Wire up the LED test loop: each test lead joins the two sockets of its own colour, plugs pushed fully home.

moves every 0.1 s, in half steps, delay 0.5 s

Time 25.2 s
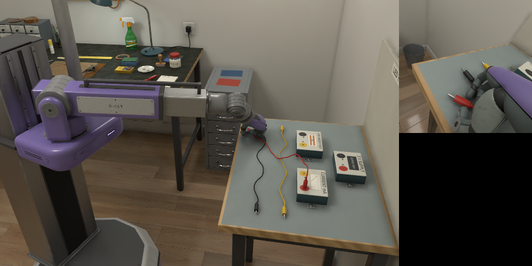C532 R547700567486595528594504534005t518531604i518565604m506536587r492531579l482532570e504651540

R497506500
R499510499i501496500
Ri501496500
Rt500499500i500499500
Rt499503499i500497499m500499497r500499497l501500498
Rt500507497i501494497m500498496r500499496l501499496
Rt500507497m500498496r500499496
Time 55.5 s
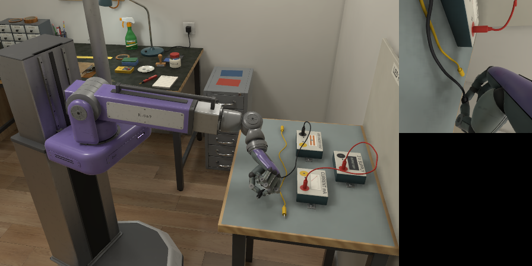C532 R541689465457567439580497440000t517537604i519559604m507532577r492529569l483531560e514652514

hold
hold
R528470518506512483500
R560442537511526465500
R575430547514530456500
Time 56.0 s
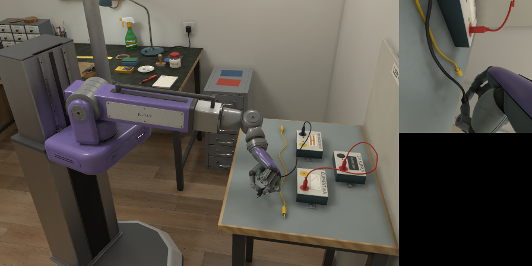C532 R541689465456566439580497440000t517537604i519559604m507532572r492529566l483530558e514651514

R574430548512530455500t501505497m500500499r500501497
R571430545512530455500t501506497i501494497l501501500
R573432547514530456500t501507496m500500499
R571434545514530456500i501493496l501500500
R573436547514530456500t501509495i501492495m500500499
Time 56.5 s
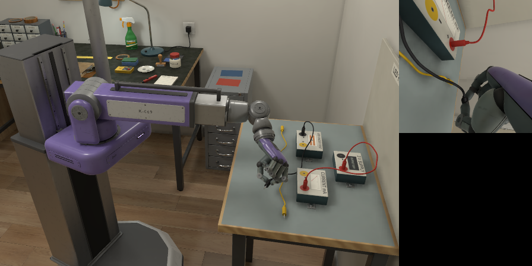C532 R549682470461576447571488430000t517537604i519559604m507533572r492529566l483530558e520646516

R574444548512530455500
R575454550512530455500t502510494i502491495
R578468550514532454500
R580476551515532452500
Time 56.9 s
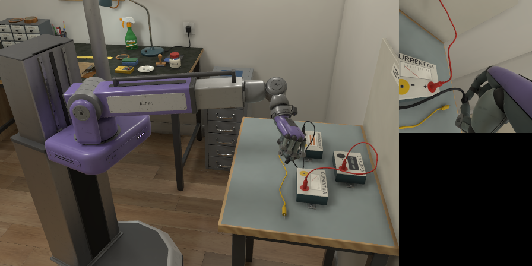C532 R565668481478590462548476416000t517537604i519559604m507533571r492529564l483531557e533632522

R581482552515532452500
R580484551515534452500
R580486551514534451500
R577492548514532451500
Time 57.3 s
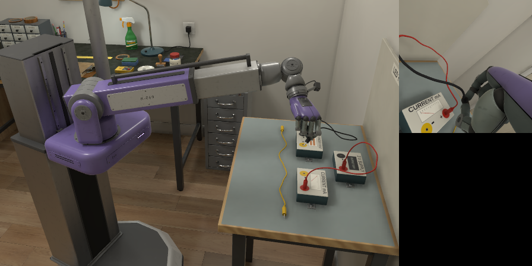C532 R582658491501596473520473406000t517537603i519558604m507533570r492529564l483531557e546621530

R567508544512528455500
R552526534512526461500
R532552522512522466500
R517576512509518472500t501509495i501493496
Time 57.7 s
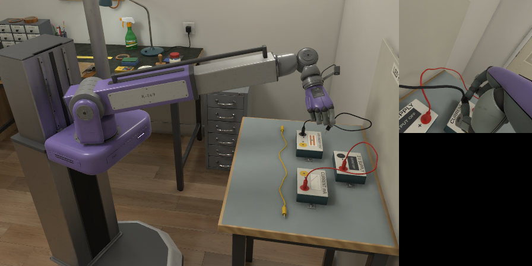C532 R601655502528594479488482402000t517537604i520558604m507533570r492529564l483531557e560617538

R506588506508516476500t501508496i500494497
R504588504506514480500t501507496i500495498r499500498
R503576503505510485500t501508495i501494497
R501562501503506489500t502509495i502492496
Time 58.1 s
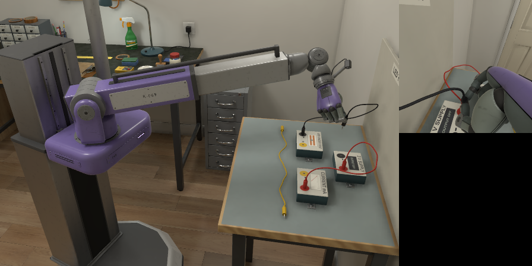C532 R615658511551583479465498406000t517537604i520558604m507533570r492529564l483531557e571620546

R497534500t501508495i501493496
Rt501505497i500496498
Rr500500499
Rm500500501
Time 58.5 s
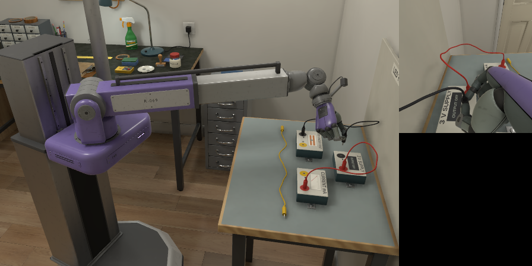C532 R618676512562575476455509411000t517537604i519559604m507533570r492529564l483531557e572636548

hold
hold
hold
R497496500
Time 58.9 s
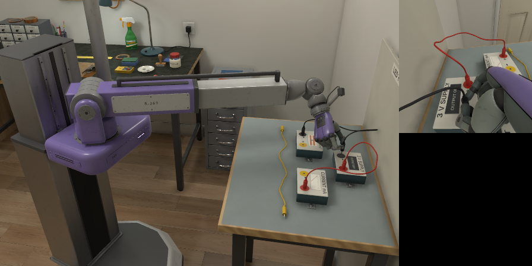C532 R618682513564573476454511412000t517537604i519559604m507533570r492529564l483531557e571644548

hold
hold
hold
R497502500500502497500
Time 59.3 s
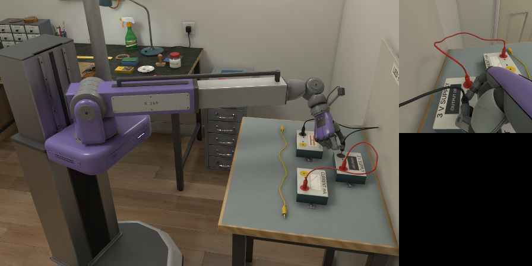C532 R618682513564573476454511412000t517537604i519559604m507533571r492529564l483531557e571644548

R497508497
R497508497499500499500
R497506497
R497506500
R497506500
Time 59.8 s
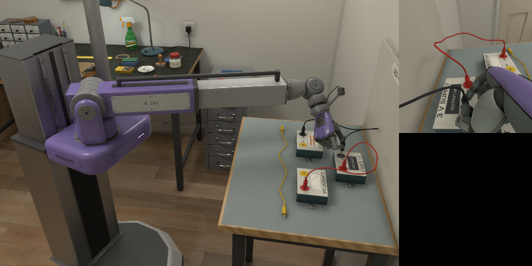C532 R618682513564573476454511412000t517537604i519559604m507533571r492529564l483531557e571644548

hold
R497500500
hold
hold
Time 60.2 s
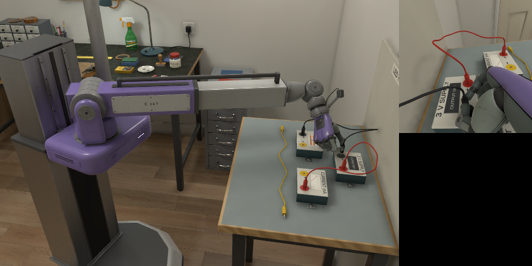C532 R618684512565572475454511412000t517537604i519559604m507533571r492529564l483531557e571646548

Rl501500501
Rt501509495i502492496m500500501l501500502
R499500499t502514492i503488493
R499502499t502514491l500500501
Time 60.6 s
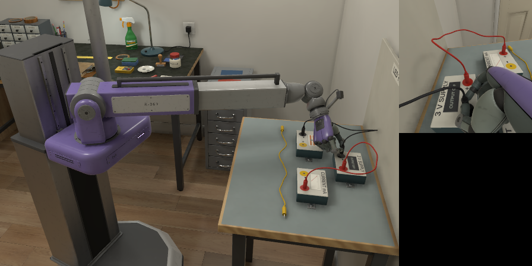C532 R618685512564572475454511412000t517537603i519559604m507533571r492529564l483531557e571647548

R499502499t501511493i502491495m500500499
R499502499t501513492i502489494l501500500
R499504499t502515490i503488492
R499506499t502517489i503486491m500500499
R499508499t502519487i503485490
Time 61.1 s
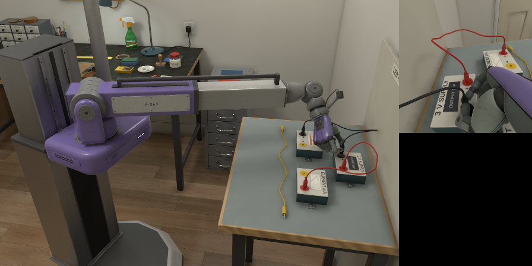C532 R618685513564572475454511412000t518537604i519558604m507532571r492529564l483531557e571647548

R500508497t502520486i504484489
hold
Ri503484490
hold
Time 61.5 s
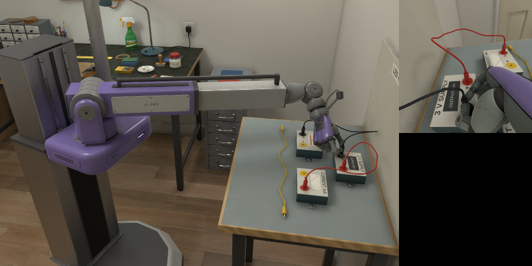C532 R618686513564572475454511412000t518537604i519558603m507532570r492529564l483530557e571648548

hold
R499504499t501511493i502492495
Rt499500500i499500500r500500501l500500501
R500502497t500499500i499501500r500500501l500500501
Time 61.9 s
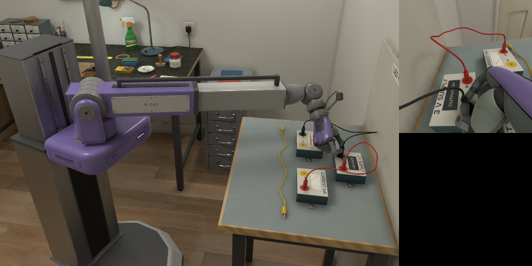C532 R618687513565572475454511412000t518537604i519558603m507532570r492529564l483530557e571649548

R501500496r500500499l501500500
R501496496t500498500i500501500r500500499l500500499
R501492496
Rt499494500i499505501m500500501r500500501l500500501
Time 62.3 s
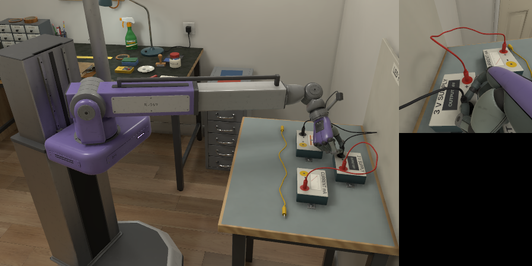C532 R618687513564572475454511412000t518537604i520558603m507532570r492529564l483530557e571649548

Rt499494500i498506501m500501508r499501507l500501505
R499496499t500496500i499504501m500501511r499501506l500500505
Rt500500501i500501500m500502511l500501509
Rt500501500r500501507l500501507
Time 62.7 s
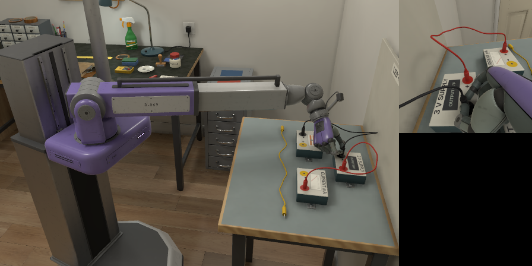C532 R618687512564572475454511412000t518536604i519560604m507532570r492529564l483530557e571649548

Rt500503500i500497500m499503507r500501507l500502508
R499496499t500505500i501495500
R500494497
Rt500503500i501495499
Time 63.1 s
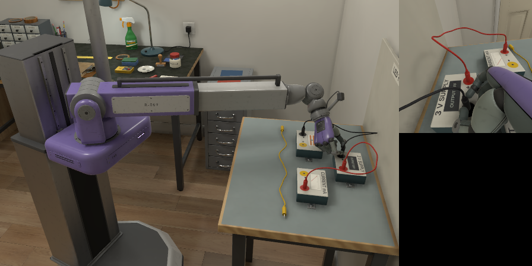C532 R619687512564572475454511412005t517530604i518565605m507533577r492530570l482531560e572648548

Ri500495498
Rt500498499i500499499
R496498501t501508494i502490494m500499498r500500498l501500499
Rt503519487i505482486m500498496r500499496l501499496
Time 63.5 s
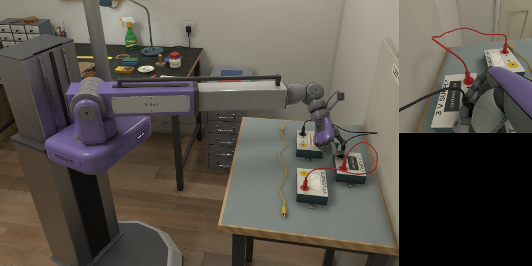C532 R619686512564572475454511412002t518533604i518563605m506536586r492531577l482532569e572648548

R496496501t504526482i506478480m500498496r500499496
R494496500t504524483i505479481m501498496r500499496l502499496
R494498500t504526481i506477480m501498496r500499496l502500496
R496502501m500498496r500499496l501500496
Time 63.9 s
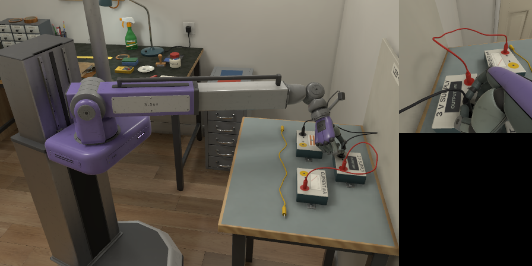C532 R619686512564572475454511412000t517534605i519559604m506536587r492531578l482532570e572648548

R497506500m500499496r500499496l501499496
R497510500i506477479m500499496r500499496l500499496
R499512501t503525480m500499496r500499496
R500514500m500499496r500499496l500500498
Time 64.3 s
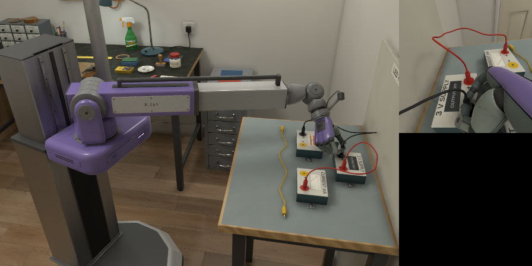C532 R619686512564572475454511412000t518536603i519557603m506534583r492530575l482531566e572648548

R501518501
R501520501m500500497r500500497l500501499
R501518501
hold
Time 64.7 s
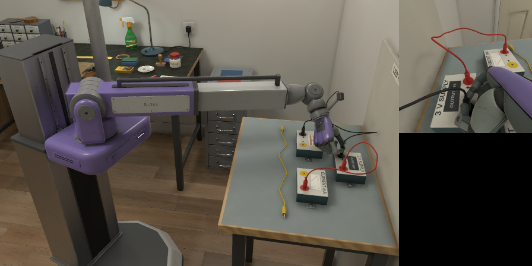C532 R618687512565572475454511412000t519537604i519557603m507532578r492529570l484530560e571649548

Rm500501498r500501498
hold
hold
R500508503t501514491i503487491r500500499
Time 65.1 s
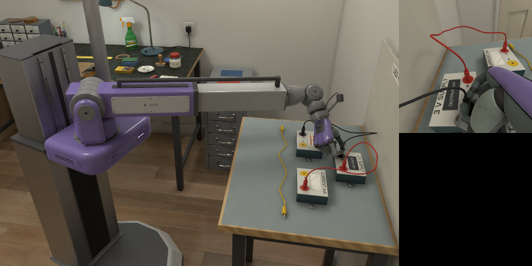C532 R618688512565572475454511412000t519537604i519557603m507531573r492528566l483530557e572650548

R500502503t499500500i500499500m500499501r500500501
R499498501t500499500i500501500
R500496500
Rt500499500
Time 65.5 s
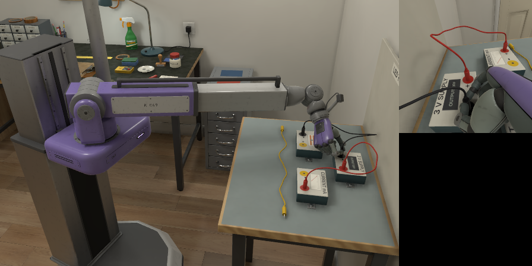C532 R618688512565572475454511412000t519537604i519557603m507532571r492529565l483531557e572650548

R496494501t500498500i500499500
R486484505t500494500i500503501m500500501
R473468509t499494500i499505501m500502508r500500503l499501504
R464446509t499498500m500502509l500500508
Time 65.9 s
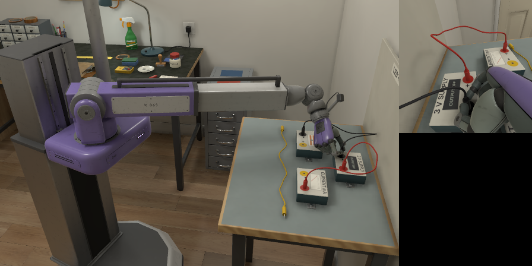C532 R618688512564572475454511412000t519536604i519559604m507532571r492529565l483531557e572650548

R463434505497498503500m499503509r499502509l500500510
R463436494494490511500t499501500i499500500m500501503l500500505
R461444479491482520500i500499500m500501503r499502506l500501504
R455460462485474528500m500501503
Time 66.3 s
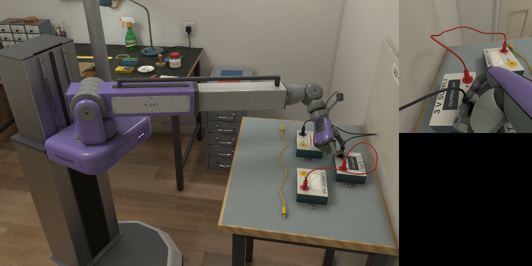C532 R618687513564572475454511412000t519533604i519561604m507531572r492529566l483531557e571648549

R450476448481468535500r500501502l500501502
R447486442479464539500m500501503l500501502
R447488442481462541500m500501502
R449488441479462539500m500501502
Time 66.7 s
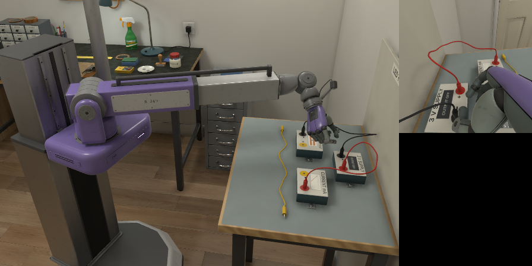C532 R611675514563574476456508411004t518531604i518565605m506534582r492530574l482531566e564638549

R449488441478462541500l500500501
R449490441478462541500
R449492441479460542500l500500501
R449500441479462542500
